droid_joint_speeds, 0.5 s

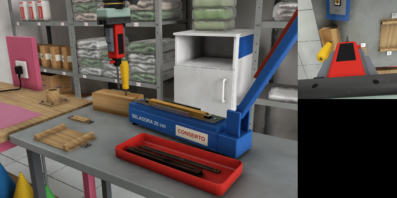R joints 40 45 40 75 -29 69 -74, 627 -179 1055, 0 -1 -100, -97 25 0, 42. Torso joints 577. Base. Camera -240 -616 1169, 89 34 -29, 35 -94 -3

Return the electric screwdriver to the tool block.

[-0.42, 0.24, -0.03, -0.42, -0.06, 0.15, 0.21, 0.71, 0.000, 0.000, 0.000, 0.000]
